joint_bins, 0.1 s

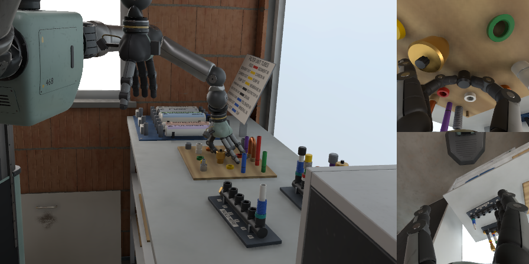R joints 141 25 -103 126 -68 43 104, 361 -65 360, 0 0 -100, 0 100 0, 126, tips 0 -75 145, 23 74 147, 0 74 147, -23 74 147. L joints 96 74 -123 82 -57 -2 69, 486 594 16, 12 10 -99, -86 51 -5, 20, tips 0 21 128, 23 -96 135, 0 -16 129, -23 -98 133. Torso joints 799. Base. Camera 711 -1074 573, -18 95 -27, 98 20 4

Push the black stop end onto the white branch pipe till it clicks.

128 128 128 128 128 128 128 255 128 128 128 128 128 128 128 128 128 128 128 128 131 130 130 130 123 127 127 10 128 126 128 128 129 129 128 129 129 128 130 130 128 128 128 128
